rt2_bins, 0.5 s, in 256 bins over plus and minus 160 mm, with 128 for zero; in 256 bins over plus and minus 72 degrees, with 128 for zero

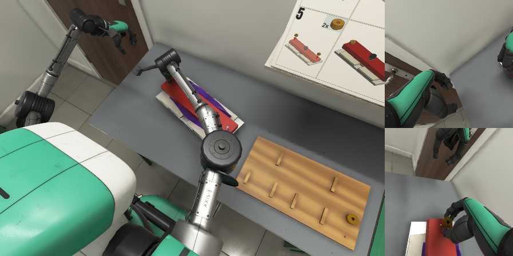R 614 197 80, 1 0 -100, 70 72 0, 22, tips 15 28 124, 24 66 125, 6 65 125, -10 43 56, -22 42 51. L 629 394 145, 1 1 -100, -100 0 -1, 38, tips 15 -20 124, 24 -73 125, 6 -73 126, -10 -40 67, -22 -39 59. Base. Camera 205 -245 783, 33 31 -89, 52 -85 -10

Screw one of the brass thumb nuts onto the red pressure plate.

0 128 128 120 128 128 128 236 128 128 128 128 128 128 128 128 128 128 128 128 128 128 128 128 128 128 128 128 128 154 128 128 128 128 128 128 128 128 128 128 128 128 128 128 128 128 128 128
